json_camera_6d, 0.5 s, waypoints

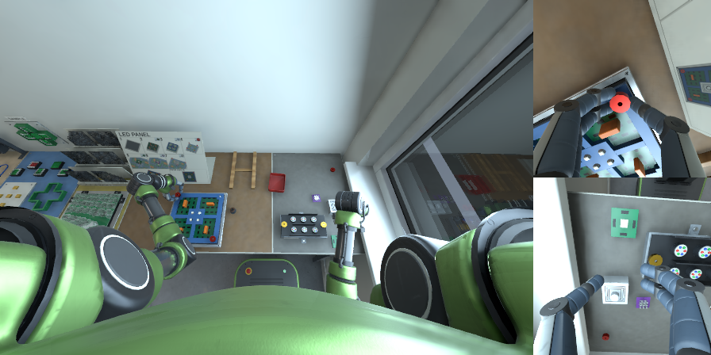R 346 184 791, 0 49 87, -99 12 -7, 50, tips 0 -34 146, 12 33 147, -12 33 147. L -467 87 935, 0 50 87, 55 -72 42, 17, tips 0 17 145, 12 -17 146, -12 -18 146. Base. Head 0 60. Camera 1756, 0 -50 -87
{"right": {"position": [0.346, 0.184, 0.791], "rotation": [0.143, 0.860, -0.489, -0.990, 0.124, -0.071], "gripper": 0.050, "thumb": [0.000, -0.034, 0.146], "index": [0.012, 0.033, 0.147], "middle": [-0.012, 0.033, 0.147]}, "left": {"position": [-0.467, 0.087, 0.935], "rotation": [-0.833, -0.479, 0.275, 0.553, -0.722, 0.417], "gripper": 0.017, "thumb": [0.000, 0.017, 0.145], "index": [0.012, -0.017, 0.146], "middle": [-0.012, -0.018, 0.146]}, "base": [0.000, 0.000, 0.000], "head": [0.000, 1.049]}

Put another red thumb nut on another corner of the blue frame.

{"right": {"position": [0.346, 0.184, 0.792], "rotation": [0.143, 0.860, -0.490, -0.990, 0.123, -0.072], "gripper": 0.050, "thumb": [0.000, -0.035, 0.145], "index": [0.012, 0.033, 0.147], "middle": [-0.012, 0.033, 0.147]}, "left": {"position": [-0.465, 0.089, 0.936], "rotation": [-0.378, -0.803, 0.460, 0.926, -0.325, 0.194], "gripper": 0.002, "thumb": [0.000, 0.006, 0.142], "index": [0.012, -0.008, 0.142], "middle": [-0.012, -0.008, 0.142]}, "base": [0.000, 0.000, 0.000], "head": [-0.001, 1.049]}
